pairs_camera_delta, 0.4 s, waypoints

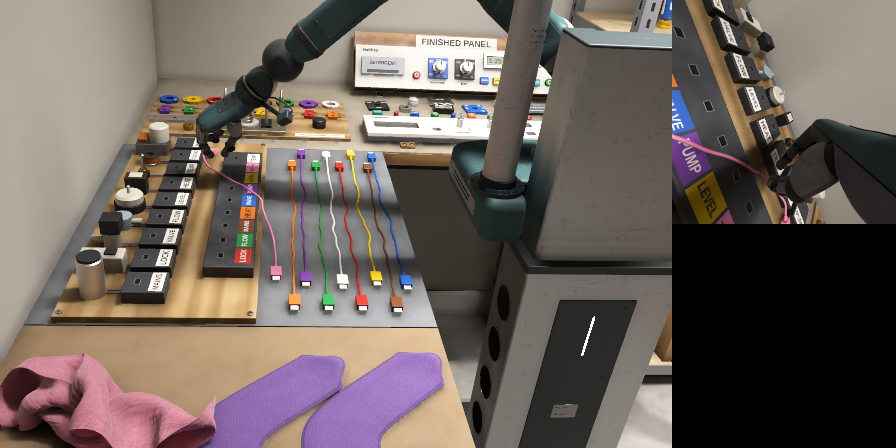R -234 -142 1296, -17 62 77, -95 10 -29, 4, tips 15 33 124, 16 60 125, 6 44 74. Base. Camera 608, 6 -87 -49

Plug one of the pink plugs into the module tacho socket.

position x=-17 y=+8 z=+29 rotation rx=-0.5 ry=+0.5 rz=+0.5 grip=-4 thumb thumb_x=+0 thumb_y=+6 thumb_z=-2 index index_x=+0 index_y=-6 index_z=-2 middle middle_x=+0 middle_y=+0 middle_z=-2 | base forward=+0 left=+0 turn_left=+0.0
